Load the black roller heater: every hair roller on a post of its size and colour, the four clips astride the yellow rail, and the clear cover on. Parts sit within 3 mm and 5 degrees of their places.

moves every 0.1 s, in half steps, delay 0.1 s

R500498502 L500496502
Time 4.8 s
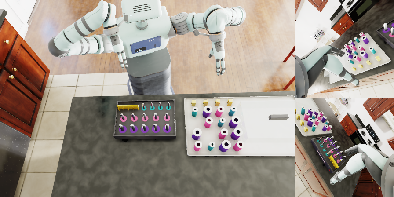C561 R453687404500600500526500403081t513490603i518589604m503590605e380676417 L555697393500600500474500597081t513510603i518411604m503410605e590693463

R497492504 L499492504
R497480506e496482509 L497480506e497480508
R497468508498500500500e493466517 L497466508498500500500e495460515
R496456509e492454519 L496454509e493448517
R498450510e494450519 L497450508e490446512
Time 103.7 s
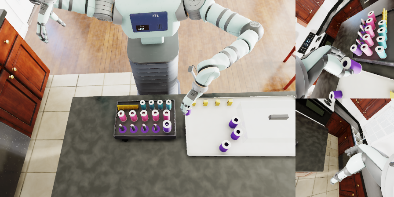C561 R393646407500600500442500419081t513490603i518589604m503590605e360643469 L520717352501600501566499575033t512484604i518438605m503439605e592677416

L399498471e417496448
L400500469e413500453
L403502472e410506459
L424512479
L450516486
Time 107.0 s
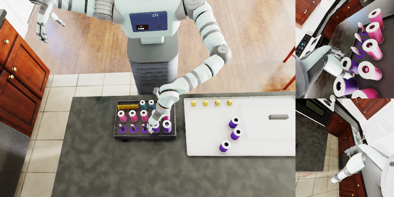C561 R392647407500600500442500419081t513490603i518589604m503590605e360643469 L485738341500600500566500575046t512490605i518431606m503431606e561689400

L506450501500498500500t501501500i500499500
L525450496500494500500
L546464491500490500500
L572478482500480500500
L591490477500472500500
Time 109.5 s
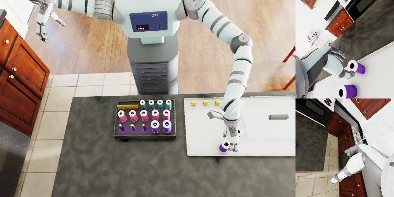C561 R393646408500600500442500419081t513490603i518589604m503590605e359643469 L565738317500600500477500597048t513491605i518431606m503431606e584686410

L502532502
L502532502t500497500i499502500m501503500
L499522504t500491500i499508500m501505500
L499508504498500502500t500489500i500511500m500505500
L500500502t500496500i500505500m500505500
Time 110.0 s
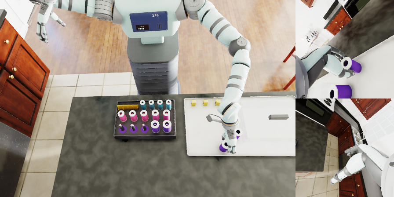C561 R393646407500600500442500419081t513490603i518589604m503590605e360643469 L565746317500600500477500597039t513486605i517435606m504434606e583690410

L500498502500500500500t500501500i500501500m500505500
Lt500497499i500504499m500501499e495494495
Lt501491498i500507498m500501499
Lt501486497i500509498m500502499
L502492502
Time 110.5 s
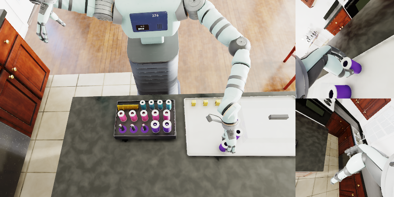C561 R392646407500600500442500419081t513490603i518589604m503590605e360643469 L565747317500600500477500597034t513485604i518438605m503438605e583689409

L501466504i499509499
L499436504m500503499
L499414504500502500500t501488498i499510498
L497402504500506500500t501487498i500511498
L485412506500510500500
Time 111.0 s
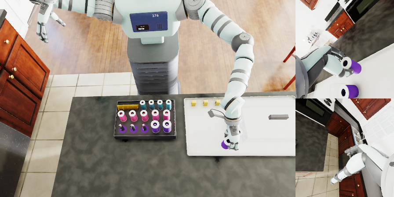C561 R393646408500600500442500419081t513490603i518589604m503590605e360643469 L565732317500600500479500598033t512484604i518438606m503438605e584684410

L468428511500514500500
L449448516500518500500
L430466519500518500500
L415482524500520500500
L404492527500522500500e482490489
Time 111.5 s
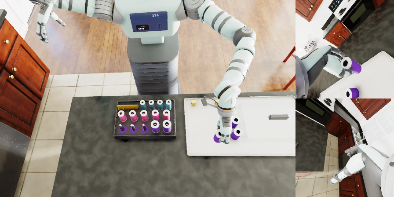C561 R393646407500600500442500419081t513490603i518589604m503590605e360643469 L551717320500600499494501600033t512484604i518438606m503438605e584676410

L402496526500522500500
L402496526502522502500t502486498
L402498528502522502500
L402498528500522500500
L402496526500522500500
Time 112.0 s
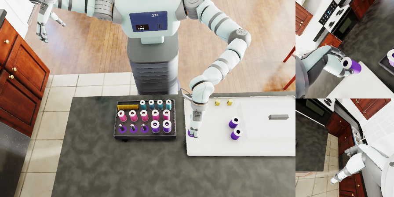C561 R392646407500600500442500419081t513490603i518589604m503590605e359643469 L523717328500600500515500599033t512484605i518438606m503438605e578675407

L402496526500522502500
L404498529500522502500
L404498529500522500500
L402496526500522500500
L402496526500522502500
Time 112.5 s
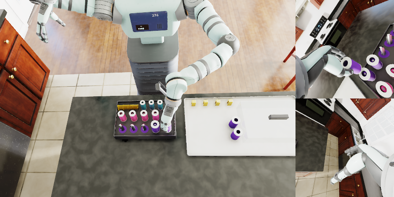C561 R392646407500600500442500419081t513490603i518589604m503590605e359643469 L496717335500600500536500593033t512484605i518438606m503438605e566676402

L404498527500522502500
L411500526500522500500e437498488
L432508521500516500500t503486497i499511498
L457514515500508502500
L480510509
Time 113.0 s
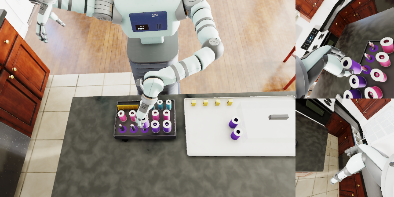C561 R392647407500600500442500419081t513490603i518589604m503590605e360643469 L472719341500600500552500585033t513484605i518438606m503438605e550677398

hold
hold
hold
hold
hold
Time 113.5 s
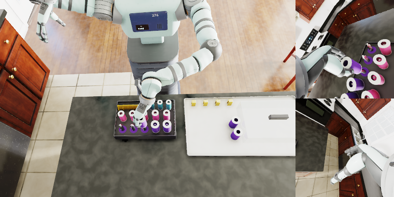C561 R392646407500600500442500419081t513490603i518589604m503590605e360643469 L471720342499600500552500585033t514483605i518437606m503438605e548678398

hold
L504496503
Lt500487497m500502500
hold
hold
hold
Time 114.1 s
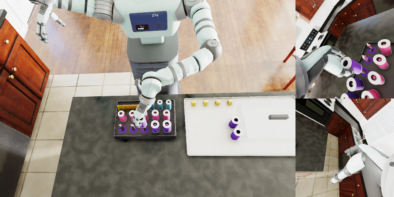C561 R392647407500600500442500419081t513490603i518589604m503590605e360643469 L471720342499600500552500585033t513483605i518437606m503438605e548678398

L504508503
L506520503
L506532503
L504542503
L502546502
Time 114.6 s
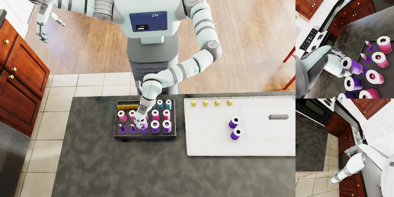C561 R392647408500600500442500419081t513490603i518589604m503590605e360643469 L471725342499600500552500585033t512483604i518437606m503438605e549680398

L502546502
L504538503
L504526503t501490498i499509498
L504512503t500497500i500503500m500501500
L502502502t500501500i500499500m500499500
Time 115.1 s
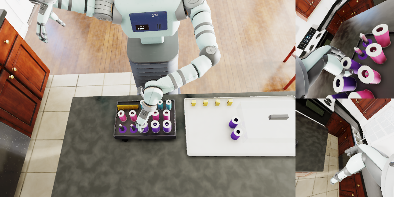C561 R392647407500600500442500419081t513490603i518589604m503590605e360643469 L471737341499600500552500585033t512483604i518437606m503438605e549687398

Lt500501500i500499500m500498500
Lt500501500i500498500m500497500
Lt500502500i500498500m500497500
Lt500505500i500494500m500495500
Li500496500
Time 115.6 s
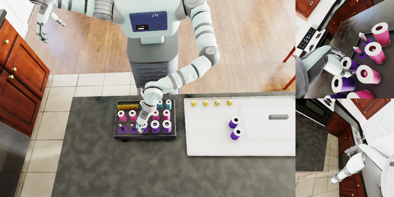C561 R392647407500600500442500419081t513490603i518589604m503590605e360643469 L471738342499600500552500585039t512486605i518434606m503434605e549688398

Lm500498500
hold
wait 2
L504472501
L508448501m500499500
L530452501
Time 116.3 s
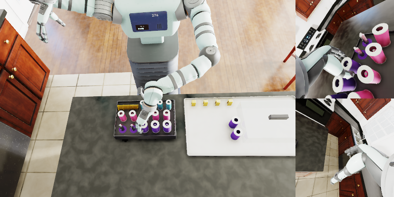C561 R392647407500600500442500419081t513490603i518589604m503590605e360643469 L471735341499600500552500585046t512490605i518431606m503431605e549687398

L555464499
L580478495
L598492494
L605498493
L605496493500498498500
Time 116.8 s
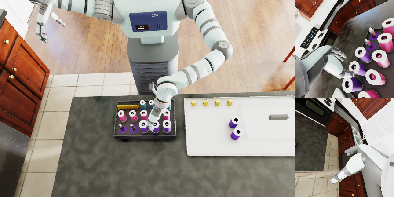C561 R392647408500600500442500419081t513490603i518589604m503590605e360643469 L488728340499600500552501585047t512490605i518431606m503431605e563683400

L605498493
L602498495e562496531
L602496495500498500500
L603498493
L605498493
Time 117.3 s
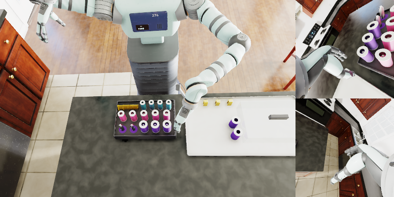C561 R392647408500600500442500419081t513490603i518589604m503590605e359643469 L517728337500600500551501586047t512490605i518431606m503431605e582683409

L603496493500498500500
L603498493
L603498493
L603496493
L603498493500498498500
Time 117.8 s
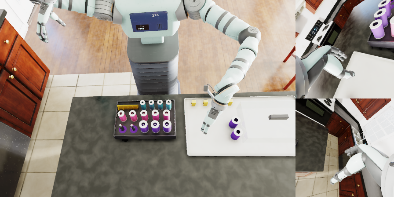C561 R393646407500600500442500419081t513490603i518589604m503590605e360643469 L546728334499600500550501586047t512490605i518431606m503431605e594683418

L602502495
L600508494500498500500
L590518495
L574528496
L549536496500498498500
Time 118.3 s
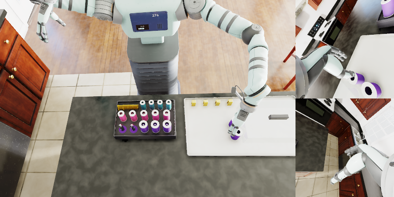C561 R393646408500600500442500419081t513490603i518589604m503590605e360643469 L574730332499600500549500587047t512490605i518431606m503431605e599686423

L525536498
L510522502
hold
hold
hold
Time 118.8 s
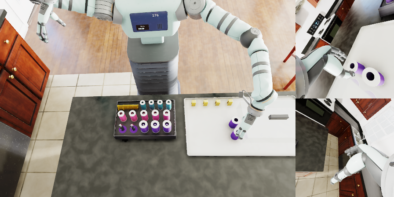C561 R393646407500600500442500419081t513490603i518589604m503590605e360643469 L581738331500600500548500587047t512490605i518431606m503431605e598690423

hold
hold
L498496502
L496496501
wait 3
L499512504e498500500
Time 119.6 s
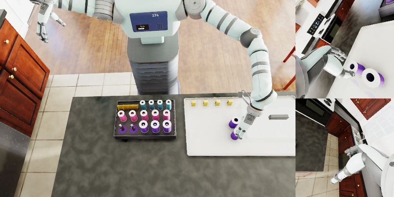C561 R393646407500600500442500419081t513490603i518589604m503590605e360643469 L581738331500600500548500588047t512490605i518431606m503431605e598690423

L499526504
L500532502
L502532502t501497500i500503500m500503500
L502522502t501492500i500508500m500508500
L498510502498500500500t500498500i500501500m500501500
